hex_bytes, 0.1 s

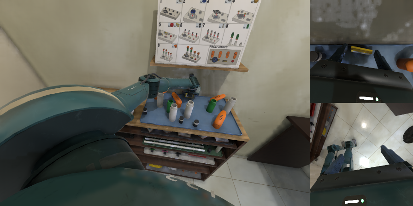R 427 273 -194, 0 100 0, 65 0 -76, 110. L 265 488 661, 23 78 57, 93 0 -37, 80. Base. Head 49 41. Camera 530, 0 66 75, 100 0 0

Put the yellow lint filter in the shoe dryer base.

80080080080080080000080080080080080080045B800800800800800
